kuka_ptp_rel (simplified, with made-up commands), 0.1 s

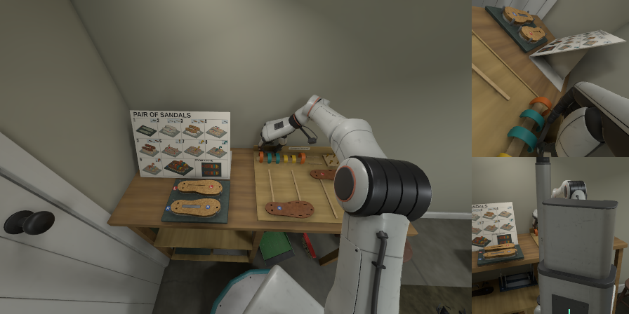R joints -33 39 67 16 86 -139, 549 489 842, 17 15 -97, -66 75 0, 25, tips 21 34 177, 22 99 178, 9 62 93, -14 58 83, -30 58 75. Torso joints 336. Base. Head 43 46. Camera 1 213 1403, 51 47 -72, 68 -73 0

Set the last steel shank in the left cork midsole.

PTP_REL {A1 0.00, A2 -0.39, A3 -0.43, A4 -0.47, A5 0.81, A6 0.24}
GRIP(10.7)
SET_middle({middle_x 0.0, middle_y 0.5, middle_z -1.4})
SET_ring({ring_x 0.2, ring_y 0.4, ring_z -1.3})
